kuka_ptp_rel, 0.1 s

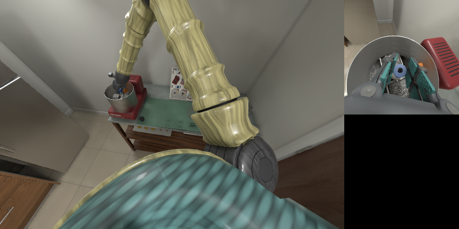R joints 125 13 14 97 26 13 132, 929 -178 262, 66 12 -74, 19 -98 1, 30. Torso joints 799. Base. Head -39 52. Camera 108 -48 840, 47 -39 -79, -64 -77 0

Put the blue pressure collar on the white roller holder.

PTP_REL {A1 -0.16, A2 0.07, A3 0.11, A4 0.02, A5 -0.07, A6 0.18, A7 -0.03}
GRIP(0.0)
